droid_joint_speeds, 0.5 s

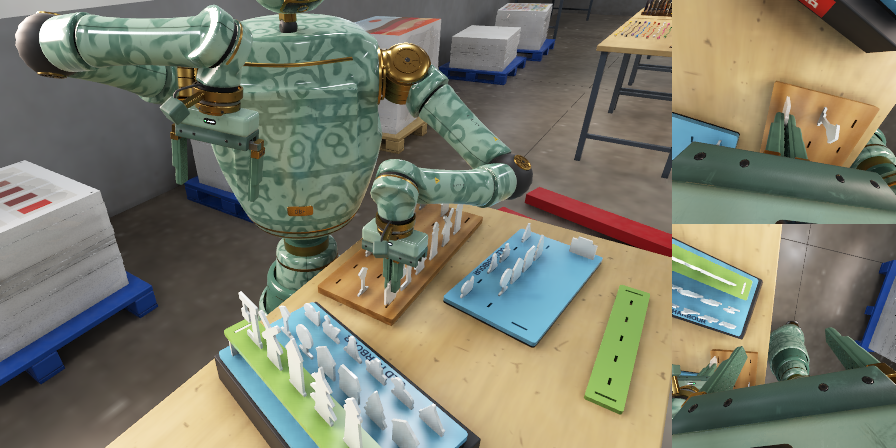R joints 124 24 -96 101 -112 122 -130, 438 -106 312, 2 -16 -99, -28 -95 15, 110. L joints 53 41 -58 120 110 -132 77, 399 182 67, 0 0 -100, -60 -80 0, 3. Torso joints 320. Base. Camera 1098 66 627, -86 1 -52, 3 100 -3

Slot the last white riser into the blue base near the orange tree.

[0.00, 0.00, 0.00, 0.00, 0.00, 0.00, 0.00, 0.00, -0.05, 0.41, 0.25, -0.19, 0.01, 0.26, 0.44, 1.00, 0.000, 0.000, 0.000, 0.000]
